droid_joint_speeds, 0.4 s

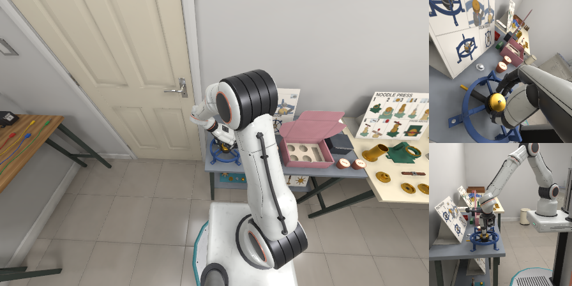R joints -29 34 107 -58 76 121, 540 114 81, 0 -1 -100, -1 -100 1, 55, tips 21 27 176, 34 103 178, 9 105 177, -14 61 79, -31 59 72. Torso joints 573. Base. Camera 14 161 829, 58 3 -81, 5 -100 0

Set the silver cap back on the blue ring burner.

[0.00, 0.00, 0.00, 0.00, 0.00, 0.00, 0.55, 0.002, -0.001, 0.000, 0.000, 0.004, 0.000, 0.000, 0.003, 0.000, 0.001, -0.010, 0.019, 0.000, -0.006, 0.019, 0.000, 0.000, 0.000, 0.000]
